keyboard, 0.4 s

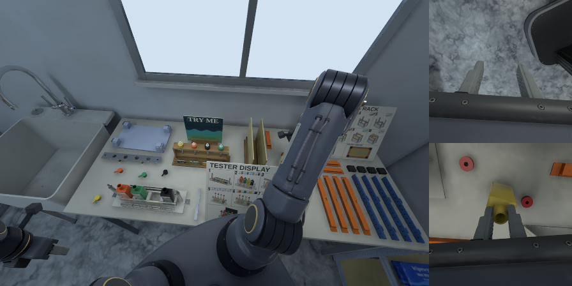R 375 685 465, 0 100 0, -8 0 100, 20. L -502 616 51, 0 100 0, 100 0 -9, 50. Base. Head -25 52. Camera 799, 0 79 61, 100 0 0

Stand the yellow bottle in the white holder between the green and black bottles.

R> a4 r32 s6 e1 x10
